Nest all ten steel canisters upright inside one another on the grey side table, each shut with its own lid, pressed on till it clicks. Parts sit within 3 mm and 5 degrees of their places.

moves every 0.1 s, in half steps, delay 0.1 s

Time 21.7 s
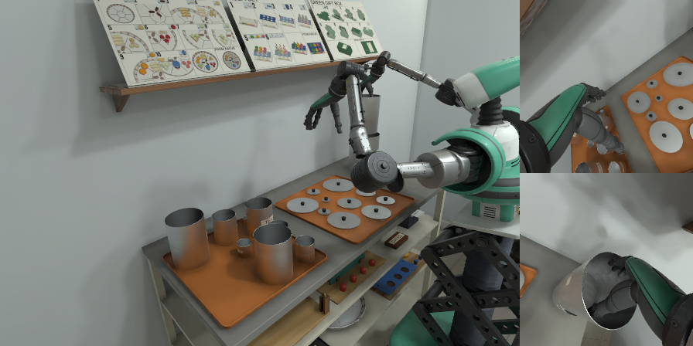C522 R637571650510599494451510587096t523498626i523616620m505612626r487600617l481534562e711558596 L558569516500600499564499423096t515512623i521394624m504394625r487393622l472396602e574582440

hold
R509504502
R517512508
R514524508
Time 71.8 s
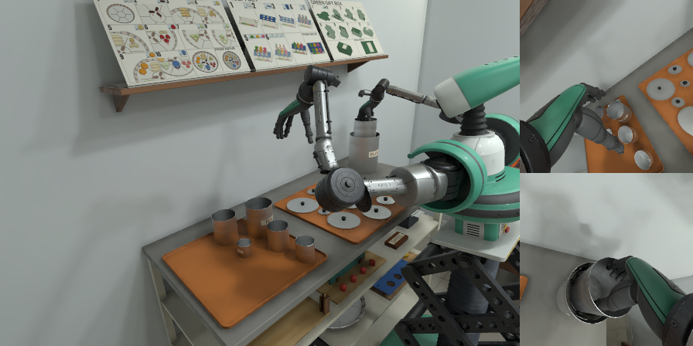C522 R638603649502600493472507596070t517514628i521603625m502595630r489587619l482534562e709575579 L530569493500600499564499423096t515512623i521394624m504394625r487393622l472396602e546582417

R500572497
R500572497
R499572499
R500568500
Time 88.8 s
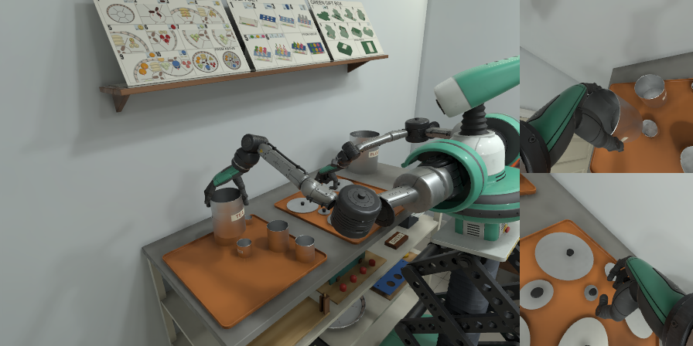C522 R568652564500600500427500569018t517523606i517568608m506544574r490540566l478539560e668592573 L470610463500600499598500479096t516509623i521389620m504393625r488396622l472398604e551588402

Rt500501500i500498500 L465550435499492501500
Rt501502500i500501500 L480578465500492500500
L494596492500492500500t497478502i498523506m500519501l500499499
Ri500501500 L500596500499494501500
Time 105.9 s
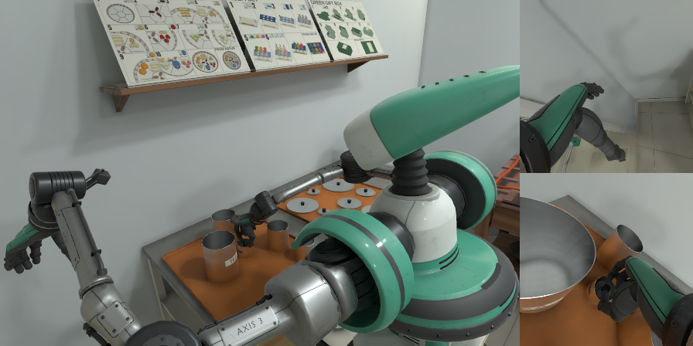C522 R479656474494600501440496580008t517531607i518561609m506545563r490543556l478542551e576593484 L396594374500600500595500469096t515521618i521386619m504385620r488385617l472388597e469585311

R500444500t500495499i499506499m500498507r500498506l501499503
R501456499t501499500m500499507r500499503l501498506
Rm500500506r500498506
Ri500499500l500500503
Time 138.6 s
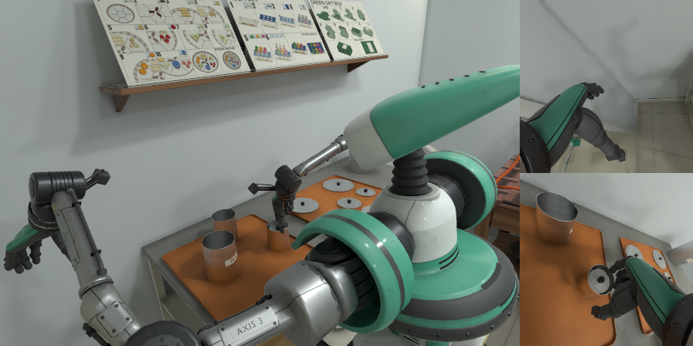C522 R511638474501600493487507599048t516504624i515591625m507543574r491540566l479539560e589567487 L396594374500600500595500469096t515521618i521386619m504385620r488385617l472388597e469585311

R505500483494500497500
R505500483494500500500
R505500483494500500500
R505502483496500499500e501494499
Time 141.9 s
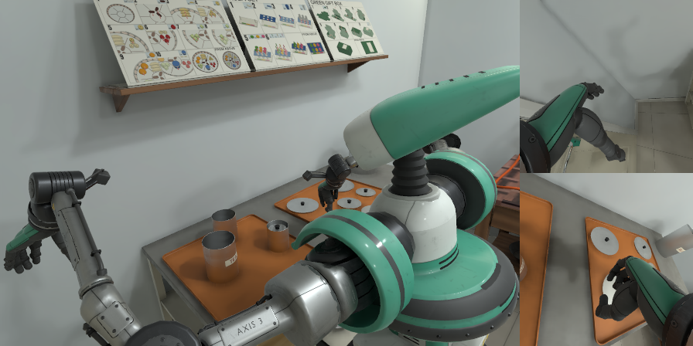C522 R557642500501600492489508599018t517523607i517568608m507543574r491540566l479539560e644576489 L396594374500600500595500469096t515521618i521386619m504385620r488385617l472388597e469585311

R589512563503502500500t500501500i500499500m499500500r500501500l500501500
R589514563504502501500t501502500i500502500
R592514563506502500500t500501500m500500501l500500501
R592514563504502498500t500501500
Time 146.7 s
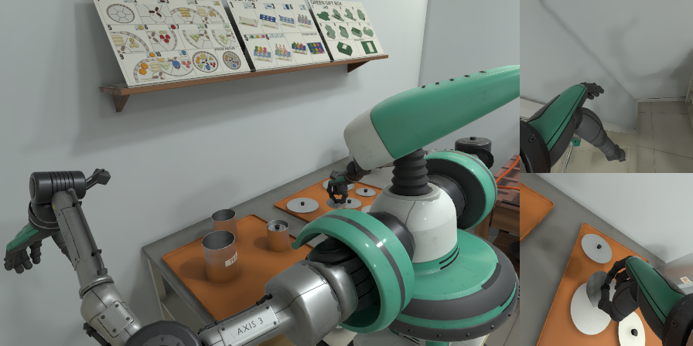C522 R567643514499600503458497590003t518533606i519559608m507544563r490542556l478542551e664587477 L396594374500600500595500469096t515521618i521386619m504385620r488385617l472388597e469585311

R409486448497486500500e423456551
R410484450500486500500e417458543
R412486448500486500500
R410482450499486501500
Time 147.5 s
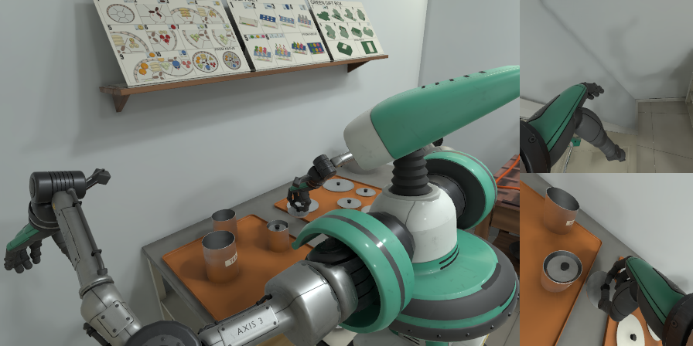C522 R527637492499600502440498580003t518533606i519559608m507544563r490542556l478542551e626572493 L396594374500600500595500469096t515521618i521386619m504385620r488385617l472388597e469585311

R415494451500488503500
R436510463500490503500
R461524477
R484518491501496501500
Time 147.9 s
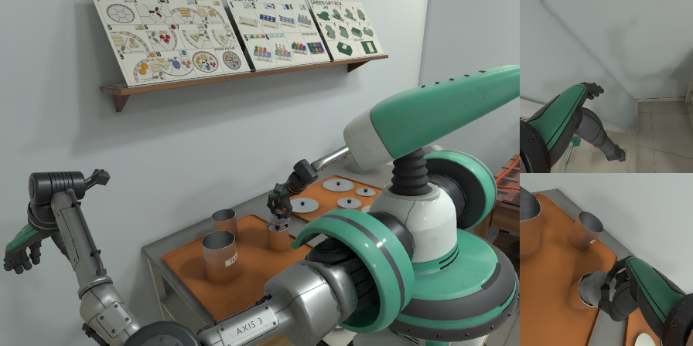C522 R511638482499600502434498575003t518533606i519559608m507544563r490542556l478542551e608570493 L395594374500600500595500469096t515521618i521386619m504385620r488385617l472388597e469585311

R497506497
hold
R500500500
Rt502509496i501491494r499501500
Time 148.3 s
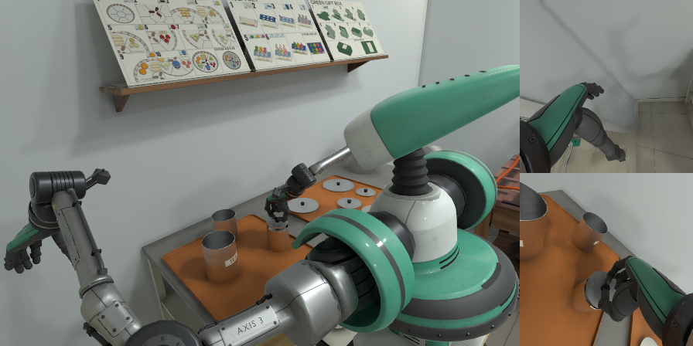C522 R509639482498600502432497574003t518533606i519559608m507544563r490542556l478542551e605571493 L396594374500600500595500469096t515521618i521386619m504385620r488385617l472388597e469585311

R500506503499500499500t503515492i502486490
R502512504498500496500t503517490i503483488
R501518501t502518490i503483489m500501500
R500522500t502519490i504482489
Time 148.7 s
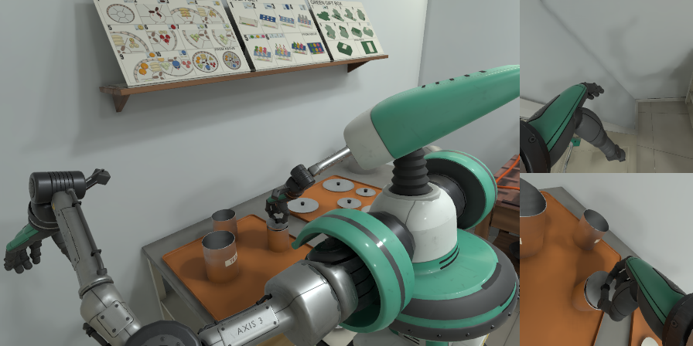C522 R509641482500600502432499574003t519533606i518559608m507544563r490543556l478542551e604571493 L396594374500600500595500469096t515521618i521386619m504385620r488385617l472388597e469585311

R500520500
R500520500i504482488
R501526501
R501532501
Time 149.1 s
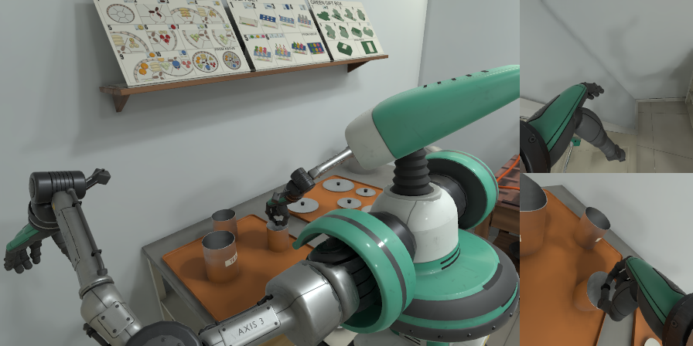C522 R509644482499600502432498574003t519534605i518559608m507545563r490543556l478542551e603573493 L396594374500600500595500469096t515521618i521386619m504385620r488385617l472388597e469585311

hold
R501530501
hold
hold
R501514501
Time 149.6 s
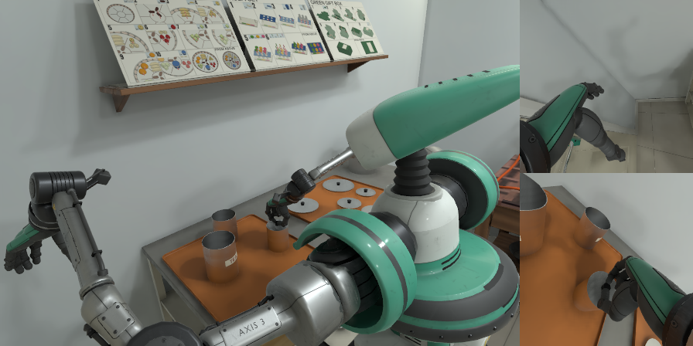C522 R509644482498600503433497574004t519534604i518560607m507545563r490543556l478542551e604573493 L396594374500600500595500469096t515521618i521386619m504385620r488385617l472388597e469585311

R500498500
R499470501
R494440503
R479412505500498500500
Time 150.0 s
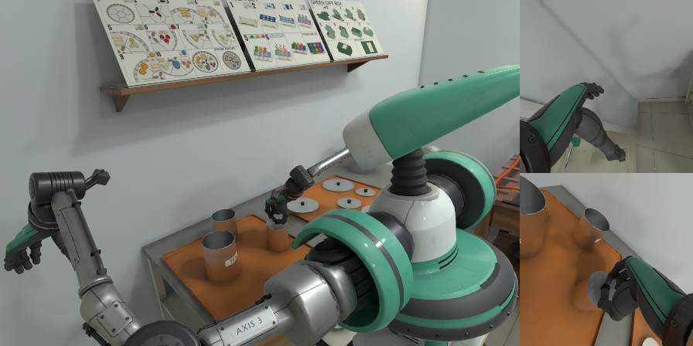C522 R509640483500600502432499574003t519534606i518559609m507545563r490543556l478542551e604572493 L395594375500600500595500469096t515521618i521386619m504385620r488385617l472388597e469585311

R462402509t501518489m500500499e480456484
R441412516501498501500
R426428524501496501500
R415442527
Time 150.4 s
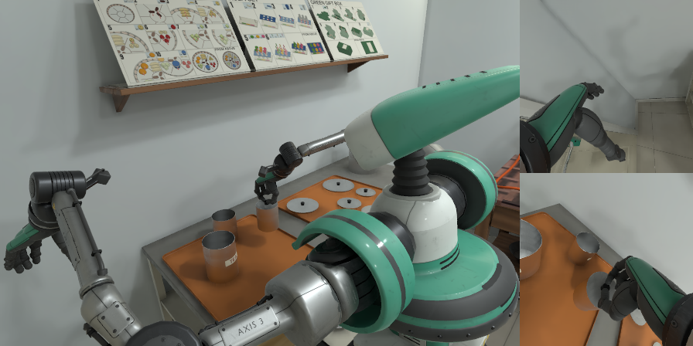C522 R499622486500600502431498573003t518534606i518559609m507545562r490543556l478542551e600564490 L396594374500600500595500469096t515521618i521386619m504385620r488385617l472388597e469585311

R411450529499498501500
R408456529500498503500
R406460531502498504500
R404470531502498504500
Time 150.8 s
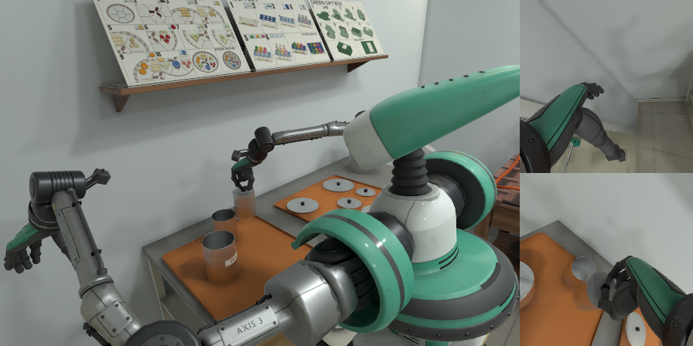C522 R479611492500600501430499571003t518534606i518559609m507545562r490543556l478542551e584563484 L396594375500600500595500469096t515521618i521386619m504385620r488385617l472388597e469585311

R406482531500496503500
R431510521
R462532511
R486526506
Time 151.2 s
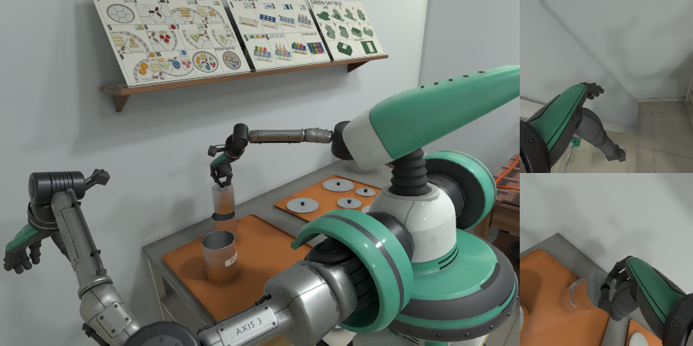C522 R462610497499600501428499570003t518534606i518559609m507545562r490543556l478542551e566568473 L395594374500600500595500469096t515521618i521386619m504385620r488385617l472388597e469585311

hold
hold
R500498500501500501500
hold
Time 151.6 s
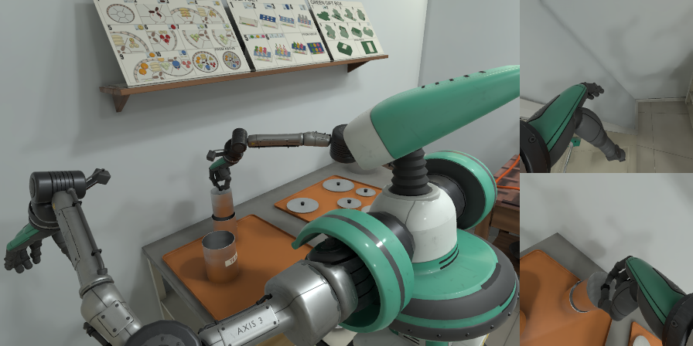C522 R461613498498600502428498570003t518534606i518559609m507545562r490543556l478542551e564570472 L396594375500600500595500469096t515521618i521386619m504385620r488385617l472388597e469585311

hold
hold
hold
R501504501
R499512501
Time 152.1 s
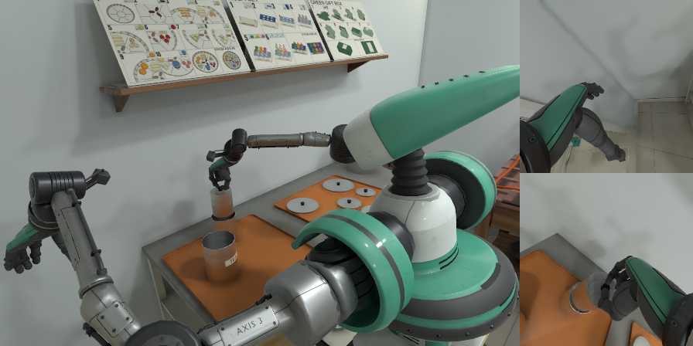C522 R461613498498600502428497570003t518534606i518559609m507545562r490543556l478542551e564570472 L395594375500600500595500469096t515521618i521386619m504385620r488385617l472388597e469585311

R499524501
R500534500
R501546499
R501556499
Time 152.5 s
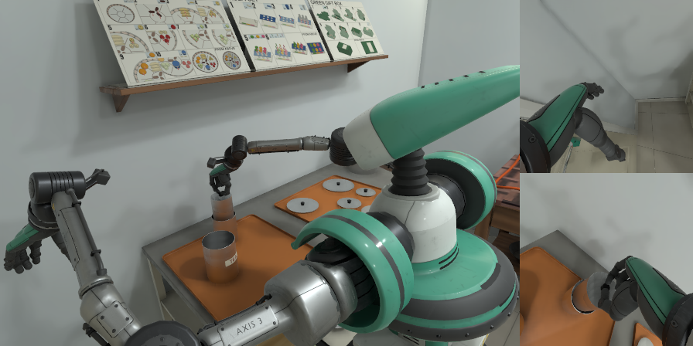C522 R460620498498600502428497570003t518534606i518559609m507545562r490543556l478542551e564572473 L395594375500600500595500469096t515521618i521386619m504385620r488385617l472388597e469585311

R501564499
R501564499
R501560499
R503554500
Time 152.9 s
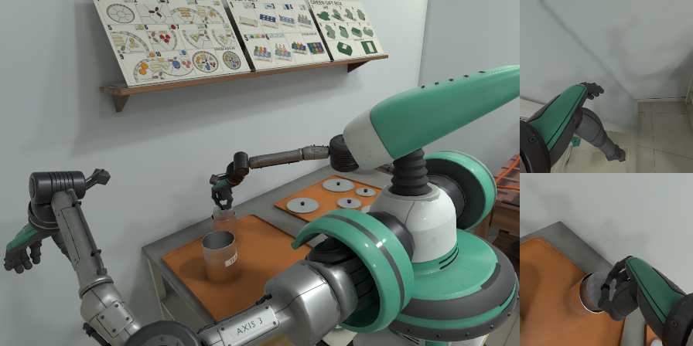C522 R461634498498600502428498570003t518534606i518559609m507545562r490543556l478542551e564578474 L395594375500600500595500469096t515521618i521386619m504385620r488385617l472388597e469585311

R501540499
R501526499
R500510500
hold
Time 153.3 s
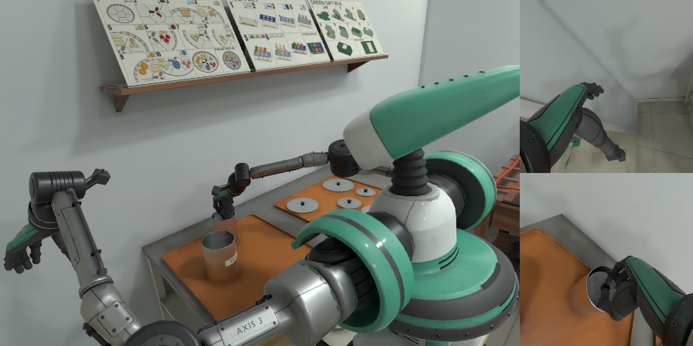C522 R461642498498600502428497570003t518534606i518559609m507545562r490543556l478542551e564582474 L395594375500600500595500469096t515521618i521386619m504385620r488385617l472388597e469585311

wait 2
R500498500t501514492i503485491
R500494500t500505498i501495498
R500492500t500499500i500501500
R501490499
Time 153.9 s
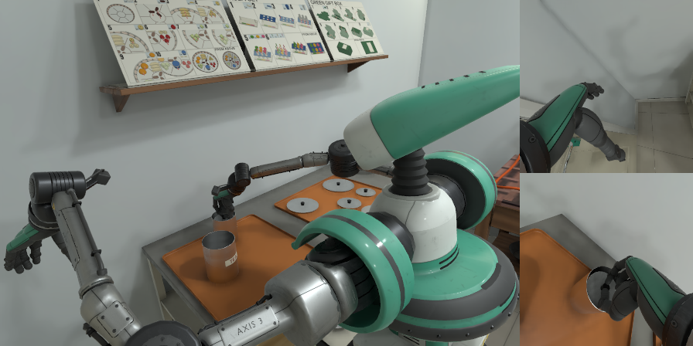C522 R461642498498600502428497570003t518534607i519559609m507545562r490543556l478542551e564582474 L395594374500600500595500469096t515521618i521386619m504385620r488385617l472388597e469585311

R501490499t500498499i499502499
R503488500t500498500i499503499
R510470504500502500500t500494501i499507499m500499503r500499502l500499501
R523450513500504500500t499494500i499507499m500499506r500498504l501498505
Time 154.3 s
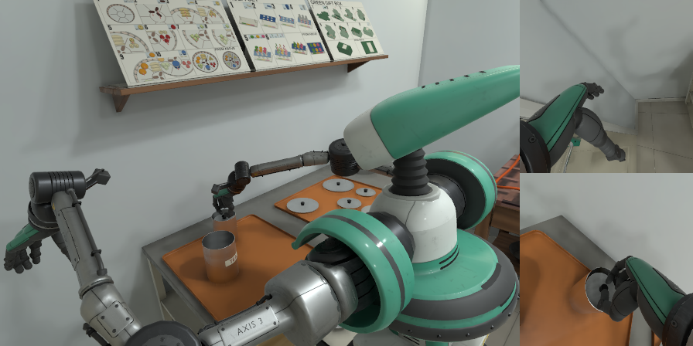C522 R461640498498600502428497570007t518532606i518562608m507545562r490543556l478542551e564581474 L396594374500600500595500469096t515521618i521386619m504385620r488385617l472388597e469585311

R556458527500508500500r500499503l500499503
R585478541500510500500i500502500m500500506r500499506l501498504
R600496548500510500500m500500506l501498503
R601508550499510499500r500499505l501499503
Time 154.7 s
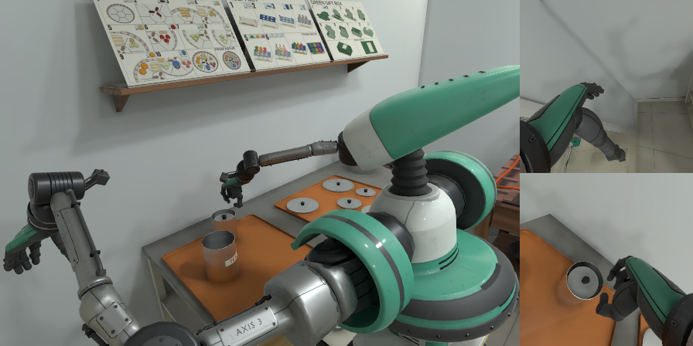C522 R472632504498600503432496573015t517526606i517568608m507544569r490541560l478540555e575575482 L395594374500600500595500469096t515521618i521386619m504385620r488385617l472388597e469585311

R598514550499510499500m500500503r500500502
R598516550499512499500r500500502l500500502e585492529
R600516548499512499500
R600514548499510499500
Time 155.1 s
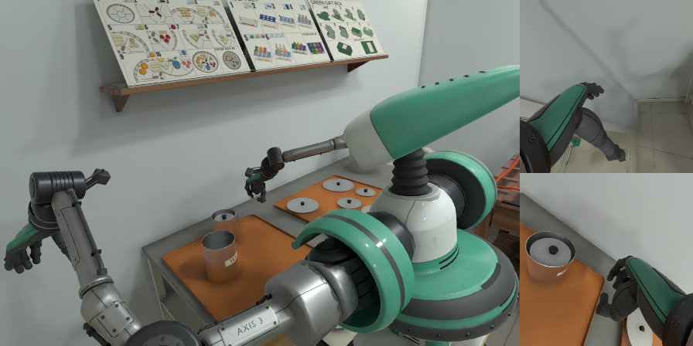C522 R493635514498600502439497579015t517526606i517568608m507544574r490540565l479539558e594573491 L395594375500600500595500469096t515521618i521386619m504385620r488385617l472388597e469585311

R601516550500510497500
R600514548500510497500
R597514549500510500500
R598516550500512500500
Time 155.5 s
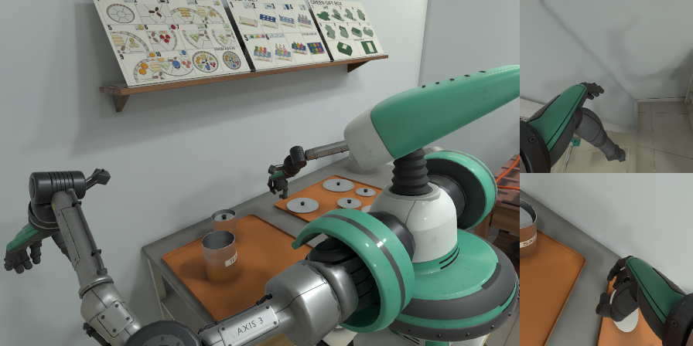C522 R515638525498600502445497583015t517526606i517568608m507544574r490540566l478539559e614574494 L396594375500600500595500469096t515521618i521386619m504385620r488385617l472388597e469585311

R600516548499512499500
R598514547499510499500e573508489
R597514549501510499500
R598514550501512499500
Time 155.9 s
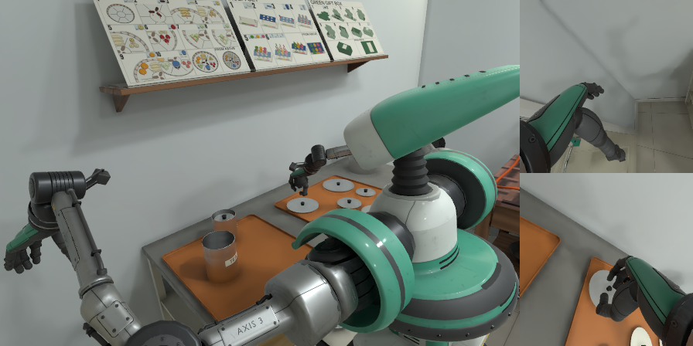C522 R537641536498600502452497588015t517526606i517568608m507544574r490540566l478539559e631577493 L396594374500600500595500469096t515521618i521386619m504385620r488385617l472388597e469585311

R600516548500510500500
R600514548500510500500
R598514550499512499500
R597514549500512500500
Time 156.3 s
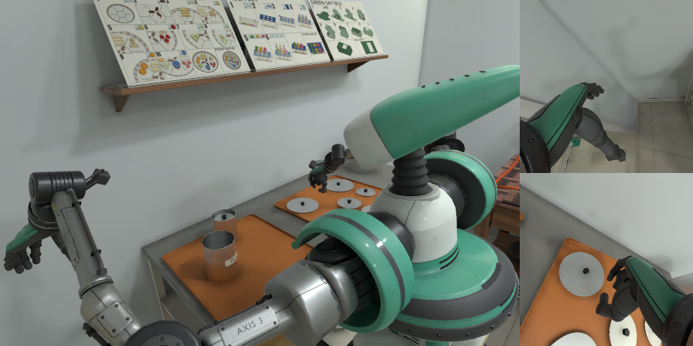C522 R559645546499600503459497591015t517526606i517568608m507544574r490540566l478539559e646581488 L396594374500600500595500469096t515521618i521386619m504385620r488385617l472388597e469585311

R597514549500510500500
R600514548500510500500
R598514547500512500500
R598514547501512499500
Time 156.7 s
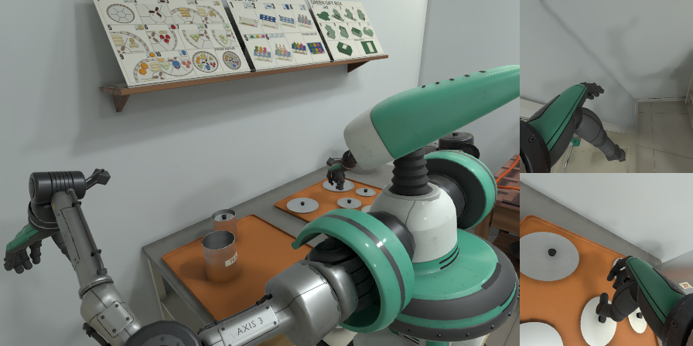C522 R580648557499600502467497594015t517526606i517568608m507544574r490540566l478539559e656585483 L396594374500600500595500469096t515521618i521386619m504385620r488385617l472388597e469585311

R598514550501510499500
R598516550500510500500
R597520549500512500500
R592524544500512500500
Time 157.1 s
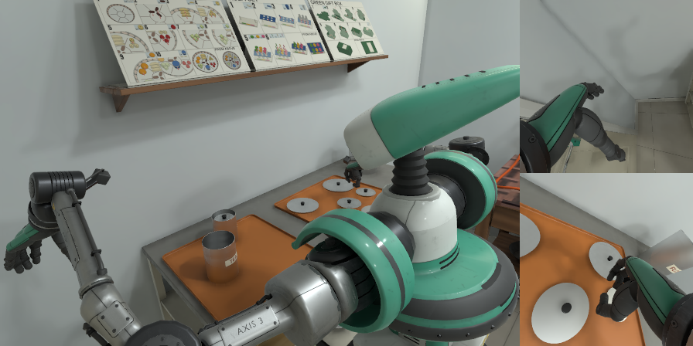C522 R602651568499600502475498597015t517526606i517568608m507544574r490540566l478539559e662587479 L396594374500600500595500469096t515521618i521386619m504385620r488385617l472388597e469585311

R569532534500508500500
R543538521501506499500
R519526509
R506508503
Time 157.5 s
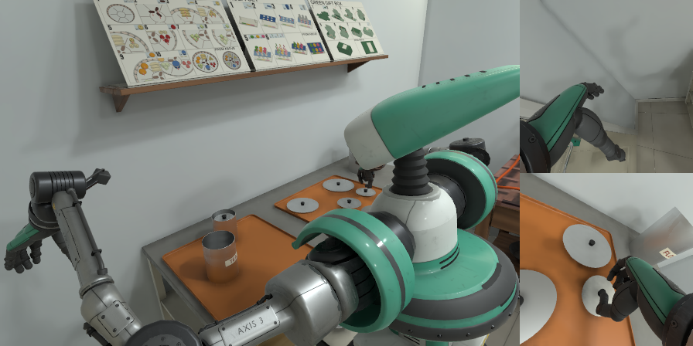C522 R617658575500600502481498598015t517526606i517568608m507544574r490540566l478539559e662588479 L396594374500600500595500469096t515521618i521386619m504385620r488385617l472388597e469585311

hold
hold
R503506497
R506514497
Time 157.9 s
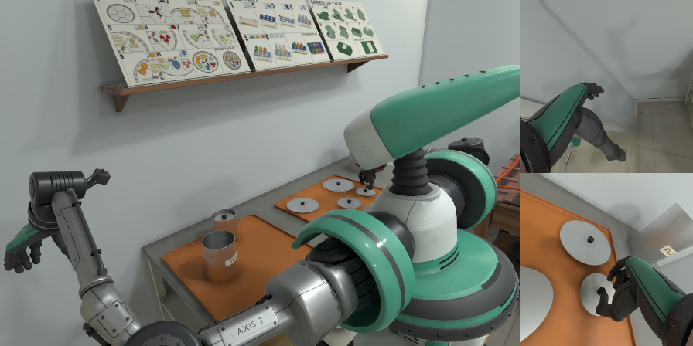C522 R618659575500600503481497598015t517526606i517568608m507544574r490540566l478539559e662589479 L396594374500600500595500469096t515521618i521386619m504385620r488385617l472388597e469585311

R506518497
R501518499
R500512500
hold
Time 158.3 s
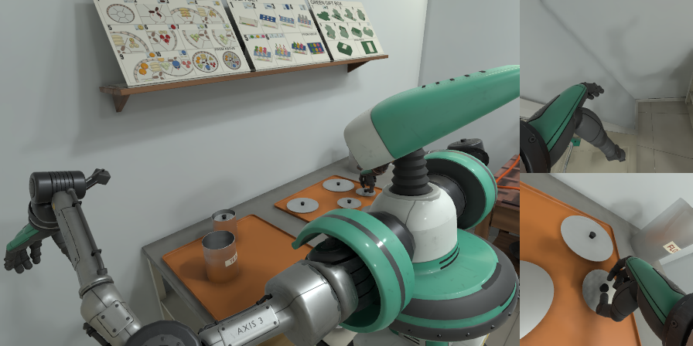C522 R619663575500600503481498598015t517526606i517568608m507544574r490540566l478539559e662589479 L396594374500600500595500469096t515521618i521386619m504385620r488385617l472388597e469585311

hold
hold
R500504500t500505500i500495500
R501510501
R501508501i500495500
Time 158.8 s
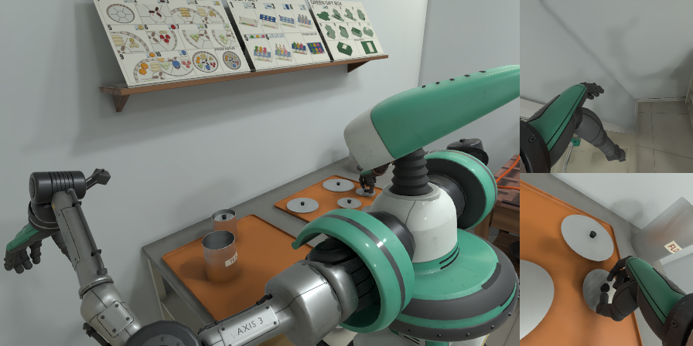C522 R619664575500600503481497598012t517528606i517566608m507544574r490540566l478539559e661589479 L396594374500600500595500469096t515521618i521386619m504385620r488385617l472388597e469585311

Ri500495500
Rt500501500i500495500
Rt500501500i500495500
Rt500498500i500499500
